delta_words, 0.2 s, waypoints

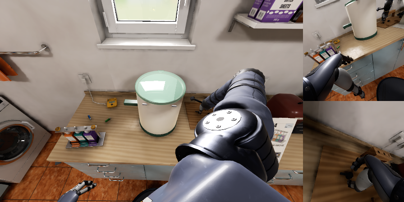R 396 737 579, -1 100 0, 53 1 85, 35, tips 15 22 124, 23 71 125, 7 72 125, -10 41 66, -22 39 60. L -262 633 20, 33 94 7, -7 10 -99, 96, tips 15 12 123, 21 -106 124, 4 -106 125, -13 -107 122, -28 -104 102. Base. Head -44 47. Camera 778, 0 73 68, 100 0 0

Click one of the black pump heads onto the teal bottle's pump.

R left 1 down 14 tipaway 0 close 1t500500500m500500500r500500500l500500499 L right 0 B500500500
